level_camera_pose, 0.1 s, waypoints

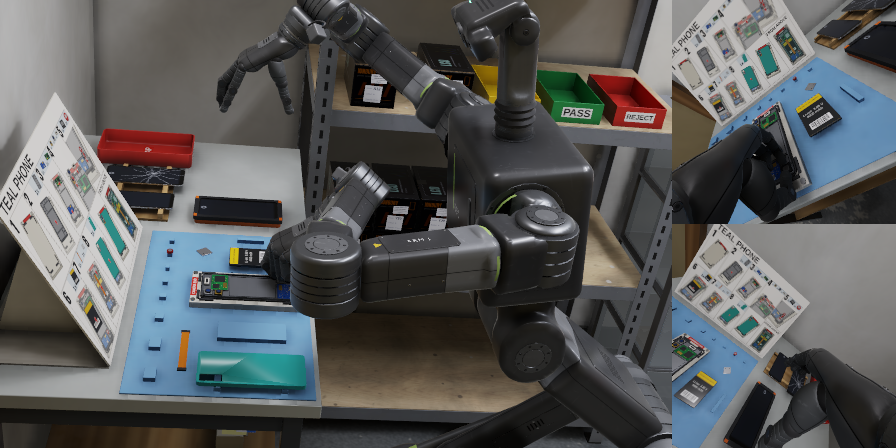R -77 633 1550, 0 100 0, -99 0 -11, 96, tips 15 -12 123, 21 106 124, 4 106 125, -13 107 122, -28 104 102. L 9 870 1346, 0 100 0, 99 0 15, 3, tips 18 -33 106, 19 -58 108, 7 -45 66, -10 -41 59, -21 -40 53. Base. Camera 886, 5 48 87, 99 -11 0
R481658638500600500401500489096t500500500i500500500m500500500r500500500l500500500 L502718586500600500599500515003t500500500i500500500m500500500r500500500l500500500 B500500500

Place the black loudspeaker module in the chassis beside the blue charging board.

R481658637500600500401500489096 L502718586500600500599500514005t500501500i500498500r500501500l501500500 B499500500
